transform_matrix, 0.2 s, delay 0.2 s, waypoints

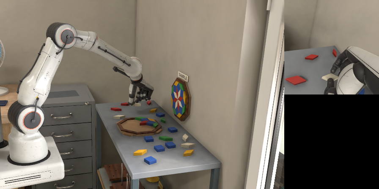R 657 288 46, -10 17 -98, 83 55 2, 7, tips 24 45 154, 26 84 157, 9 62 94, -14 58 84, -30 58 76. Base. Camera -21 -1311 618, 39 87 -28, 92 -40 3
matrix: -0.546 0.832 -0.098 0.657 0.813 0.555 0.174 0.288 0.200 0.015 -0.980 0.046; gripper: 0.007; thumb: 0.024 0.045 0.154; index: 0.026 0.084 0.157; middle: 0.009 0.062 0.094; ring: -0.014 0.058 0.084; little: -0.030 0.058 0.076
base: 0.000 0.000 0.000

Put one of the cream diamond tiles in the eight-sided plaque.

matrix: -0.542 0.834 -0.107 0.633 0.815 0.552 0.174 0.156 0.204 0.007 -0.979 0.045; gripper: 0.000; thumb: 0.025 0.050 0.152; index: 0.027 0.078 0.154; middle: 0.009 0.065 0.089; ring: -0.014 0.060 0.080; little: -0.030 0.059 0.073
